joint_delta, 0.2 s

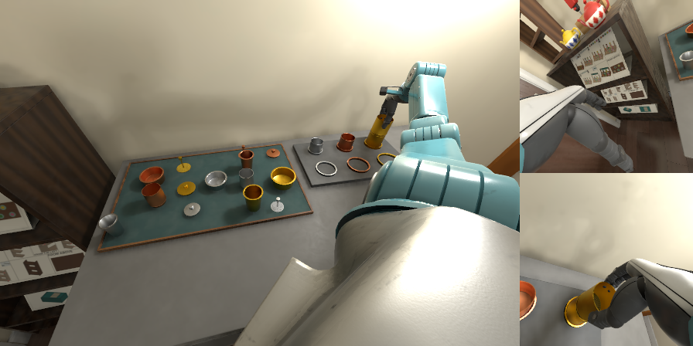R joints -4 66 70 45 32 -69 -2, 186 -886 929, 0 0 -100, 34 -94 0, 51, tips 16 12 124, 21 78 126, 5 78 125. L joints 117 61 -103 120 66 -70 64, 516 257 1015, 0 0 -100, -100 0 0, 96, tips 15 12 123, 21 -106 124, 4 -106 125. Torso joints 271. Base. Head -52 45. Camera 133 -64 1329, 44 -55 -71, -79 -62 0

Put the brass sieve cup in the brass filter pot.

R502496496498500507499485t500517498i499489498m501494499 E500500
